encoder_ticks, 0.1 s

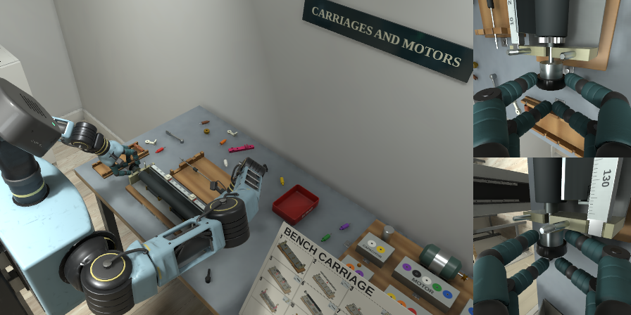R joints 86 11 -115 50 -47 100 -144, 438 -92 71, -68 9 -73, 74 0 -68, 29, tips 19 -22 131, 19 22 131, -19 11 128, -19 -11 128. L joints 83 93 -108 134 -133 46 -125, 428 315 76, 54 -9 -84, -84 0 -54, 28, tips 19 21 130, 19 -24 131, -19 -7 126, -19 7 126. Torso joints 704. Base. Camera -60 -666 1039, 54 52 -66, 71 -71 3
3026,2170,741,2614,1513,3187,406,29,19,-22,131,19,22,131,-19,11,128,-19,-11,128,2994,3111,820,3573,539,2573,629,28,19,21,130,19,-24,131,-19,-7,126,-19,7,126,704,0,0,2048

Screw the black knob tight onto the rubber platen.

3130,2302,725,2929,1405,2963,535,34,19,-24,131,19,24,131,-19,22,131,-19,-22,131,3030,3009,870,3460,809,2730,493,13,18,11,127,18,-6,126,-19,-6,126,-19,6,126,704,0,0,2048
